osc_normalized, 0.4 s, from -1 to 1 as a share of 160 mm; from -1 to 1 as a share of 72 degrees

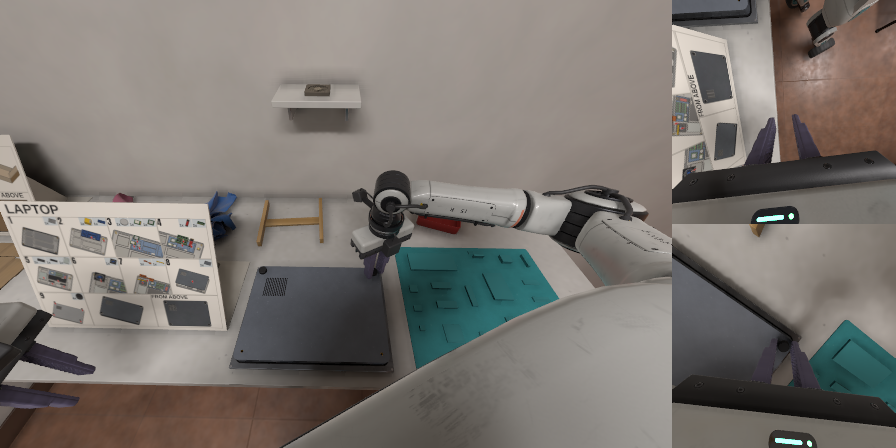R 397 -255 846, 0 0 -100, 4 -100 0, 25. L 375 327 918, 0 0 -100, -94 33 0, 31. Base. Head -24 47. Camera 143 -33 1368, 62 -28 -73, -41 -91 0

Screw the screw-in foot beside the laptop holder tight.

[0.000, 0.000, 0.002, -0.002, -0.001, 0.677, 0.60, 0.000, 0.000, 0.000, 0.000, 0.000, 0.000, 0.51, 0.000, 0.000, 0.000, 0.000, 0.000]
